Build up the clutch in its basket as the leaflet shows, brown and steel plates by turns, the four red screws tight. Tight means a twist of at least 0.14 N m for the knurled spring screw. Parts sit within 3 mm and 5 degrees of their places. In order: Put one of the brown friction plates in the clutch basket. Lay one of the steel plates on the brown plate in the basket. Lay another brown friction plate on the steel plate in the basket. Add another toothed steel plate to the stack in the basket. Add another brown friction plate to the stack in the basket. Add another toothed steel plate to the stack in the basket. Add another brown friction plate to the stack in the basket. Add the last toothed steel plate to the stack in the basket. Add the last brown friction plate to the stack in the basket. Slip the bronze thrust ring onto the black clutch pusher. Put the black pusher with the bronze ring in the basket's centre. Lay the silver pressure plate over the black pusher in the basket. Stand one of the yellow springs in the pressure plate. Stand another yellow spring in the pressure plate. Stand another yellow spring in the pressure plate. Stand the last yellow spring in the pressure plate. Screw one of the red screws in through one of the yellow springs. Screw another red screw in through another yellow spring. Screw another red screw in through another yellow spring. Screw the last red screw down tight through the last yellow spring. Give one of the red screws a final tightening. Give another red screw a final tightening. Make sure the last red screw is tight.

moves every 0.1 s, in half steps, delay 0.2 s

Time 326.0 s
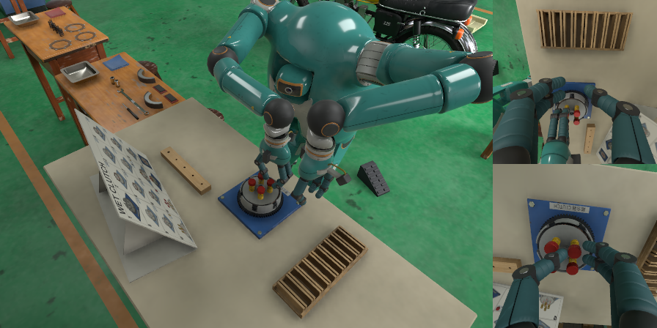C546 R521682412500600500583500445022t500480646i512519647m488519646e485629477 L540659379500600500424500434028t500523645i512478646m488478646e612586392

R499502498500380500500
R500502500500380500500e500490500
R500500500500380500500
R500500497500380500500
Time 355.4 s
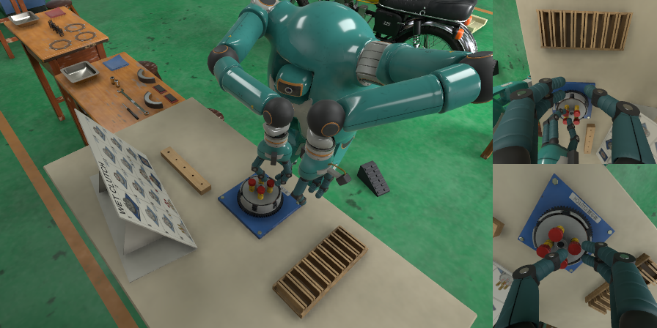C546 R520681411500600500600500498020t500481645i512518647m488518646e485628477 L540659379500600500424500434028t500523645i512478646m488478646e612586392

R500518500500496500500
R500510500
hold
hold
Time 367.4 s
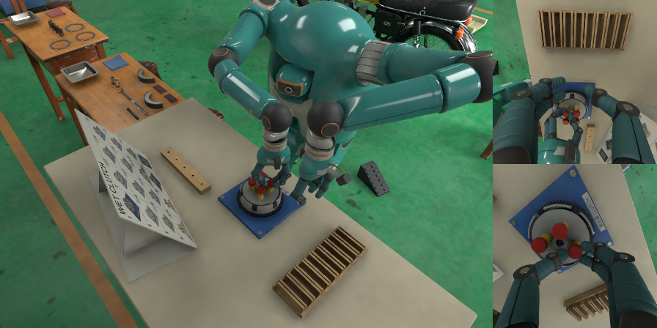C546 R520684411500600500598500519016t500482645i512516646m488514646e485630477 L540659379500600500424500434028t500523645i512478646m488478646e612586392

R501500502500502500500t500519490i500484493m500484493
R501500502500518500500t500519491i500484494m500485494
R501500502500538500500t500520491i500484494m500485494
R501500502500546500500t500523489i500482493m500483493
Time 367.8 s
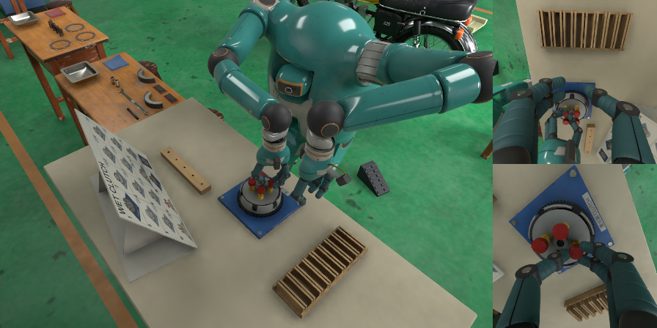C546 R520684411500600500598500518010t500485644i512514645m488511645e485631477 L540659379500600501424500434028t500523645i512478646m488478646e611586392

R501500502500548500500t500525486i500480491m500481491
R503500500500548500500t500527485i500480491m500479490
R502500499500544500500e500496497
R502500499500528500500
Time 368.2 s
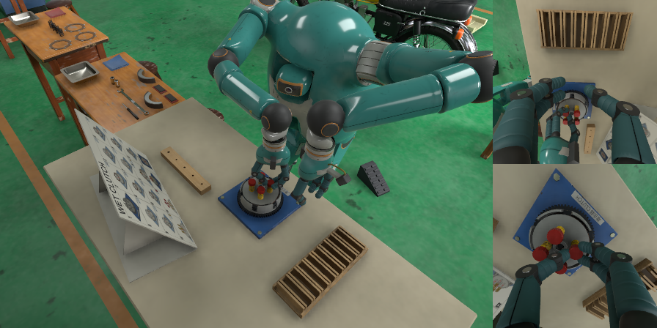C546 R520684411500600500599500488009t500485644i512513645m488511645e485631477 L540659379500600500424500434028t500523645i512478646m488478646e612586392

R502500499500512500500
hold
hold
Rt500514494i500490496m500489496
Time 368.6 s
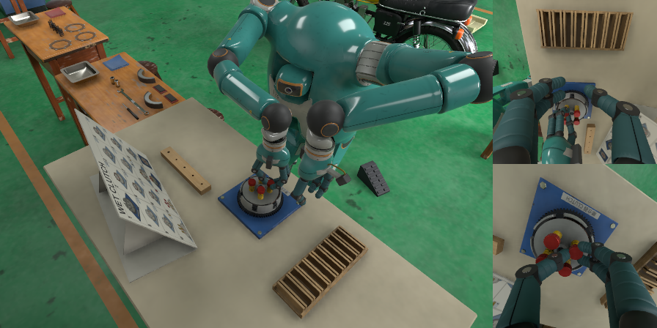C546 R520684411500600500595500468009t500485644i512512645m488511645e485631477 L540659379500600500424500434028t500523645i512478646m488478646e612586392

Rt500499500i500499500m500499500
Rt500499500i500501500m500501500
Rt500498500i500503500m500503500
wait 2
R500500500500484500500
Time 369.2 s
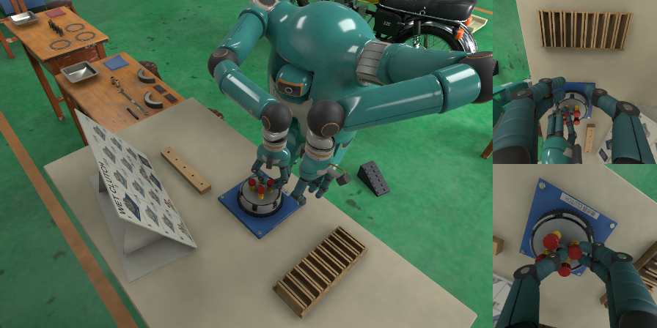C546 R520684411500600500595500468014t500482645i512514646m488512646e485631477 L540659379500600500424500434028t500523645i512478646m488478646e612586392

R500500500500458500500
R500500500500438500500t500501499
R500498500500430500500
R500498500500444500500
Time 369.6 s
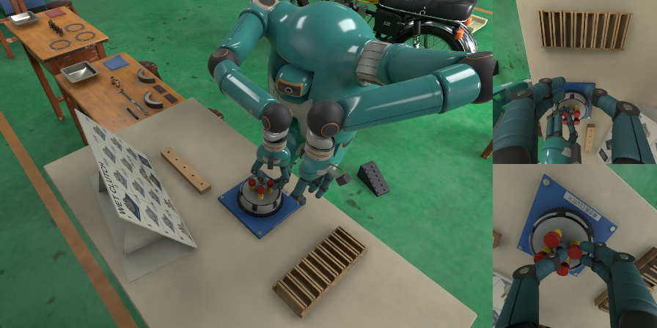C546 R520684411500600500598500481016t500482645i512516646m488514646e485631477 L540659379500600500424500434028t500523645i512478646m488478646e612586392

R500500500500472500500
hold
hold
Rt500497501i500498501m500498501
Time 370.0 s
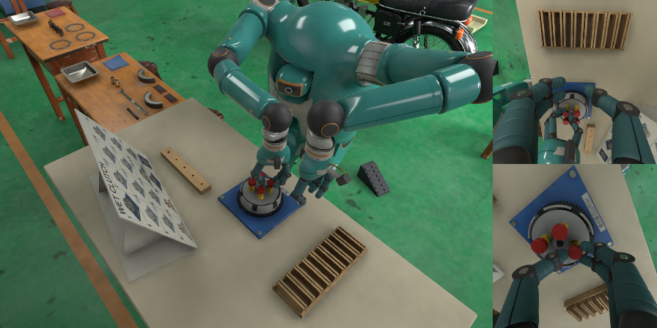C546 R520684411500600500598500519016t500482644i512516646m488514646e485631477 L540659379500600500424500434028t500523645i512478646m488478646e612586392

Ri500497501m500497501
Rm500496501
Ri500501500m500495500
R499500498t500505499i500496498m500495498
Rt500517494i500487495m500487494
Rt500526487i500479490m500480489
Rt500524488
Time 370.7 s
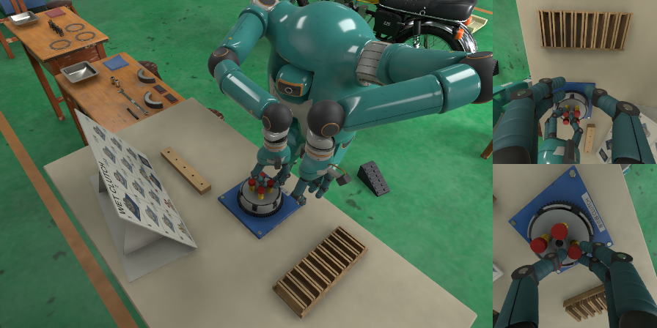C546 R520684411500600500598500519014t500481645i512514646m488511647e485631477 L540659379500600500424500434028t500523645i512478646m488478646e612586392

R500498500500504500500t500518492i500483493m500484493
R500498500500520500500m500485493
R500498500500536500500
R498500501498546501500t500519491m500483492
R498500501500548500500t500522489i500481491m500482491
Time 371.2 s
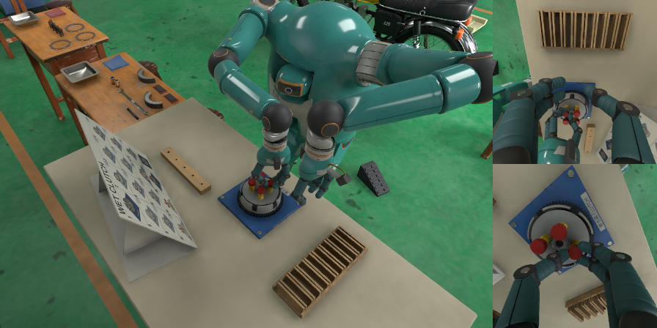C546 R520684411500600500599500513010t500484644i512512646m488510646e485631477 L540659379500600500424500434028t500523645i512478646m488478646e612586392

R498500501500548500500t500525487i500479490m500481490e500496500
R498500501501546502500t500526487i500478490m500480490
R500500500500528500500
R500500500500512500500
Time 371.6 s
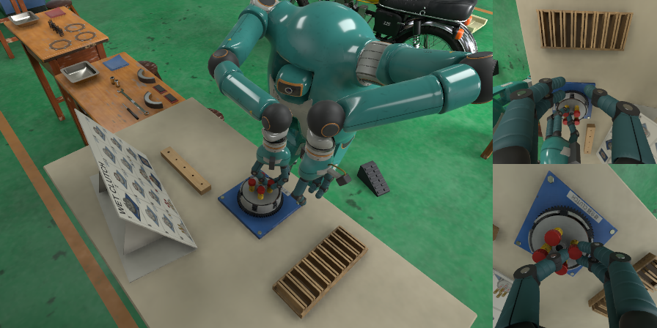C546 R520684411500600500598500480009t500484644i512512646m488509646e485631477 L540659379500600500424500434028t500523645i512478646m488478646e612586392

hold
hold
Rt500520491i500483493m500485493
Rt500507497i500494498m500495498
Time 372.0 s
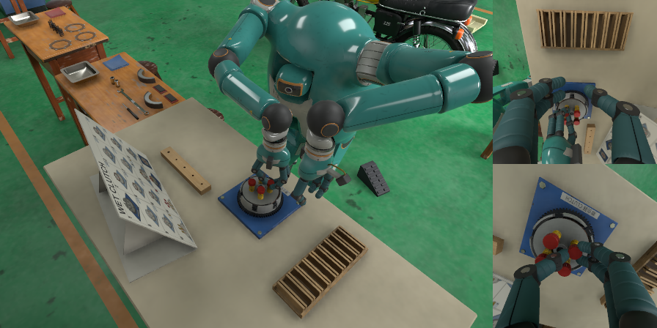C546 R520684411500600500595500468009t500484644i512512646m488508646e485631477 L540659379500600500424500434028t500523645i512478646m488478646e611586392

Rt500499500i500501500m500501500
Rt500498500i500502500m500502500
Rt500498500i500503500m500502500
hold
R500500500500496500500
